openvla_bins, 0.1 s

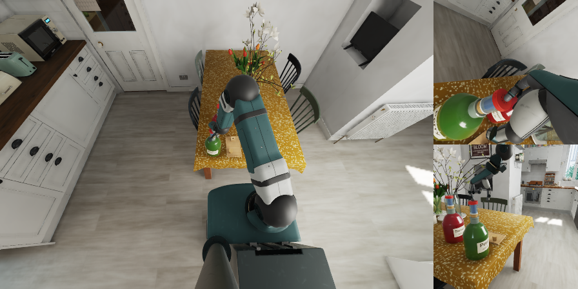R -13 -82 1004, 13 41 90, -51 -75 42, 37, tips 15 11 124, 15 82 125, 7 43 74. Camera 1150, 0 -50 -87

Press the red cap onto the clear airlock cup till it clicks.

128 130 131 128 128 128 99 128 128 128 128 128 128 128 128 128
